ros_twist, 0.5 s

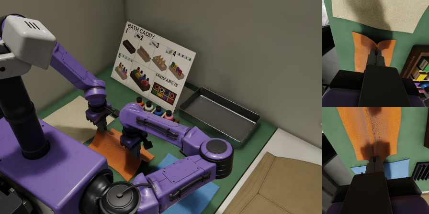R 377 -41 82, 0 0 -100, 99 -13 0, 5. L 404 148 83, 0 0 -100, 99 -13 0, 5. Base. Camera -187 -530 1062, 59 39 -70, 55 -84 0

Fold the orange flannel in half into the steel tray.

right_twist: {linear: {x: 0.000, y: 0.000, z: 0.102}, angular: {x: 0.00, y: 0.00, z: 0.00}}
right_gripper: {position: 0.004}
left_twist: {linear: {x: 0.000, y: 0.000, z: 0.103}, angular: {x: 0.00, y: 0.00, z: 0.00}}
left_gripper: {position: 0.004}
cmd_vel: {linear: {x: 0.000, y: 0.000}, angular: {z: 0.000}}
